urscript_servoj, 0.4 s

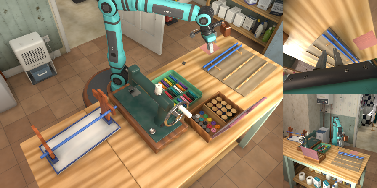R joints -14 -7 99 3 68 -31, 640 161 150, 32 14 -94, -68 72 -13, 22. Camera 878 -945 996, -35 53 -77, 83 55 0
servoj([-0.2525, -0.1216, 1.7284, 0.0567, 1.1799, -0.5401])
rq_move(203)

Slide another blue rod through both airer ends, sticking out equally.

servoj([-0.3882, 0.0023, 1.7034, 0.1180, 1.0992, -0.8220])
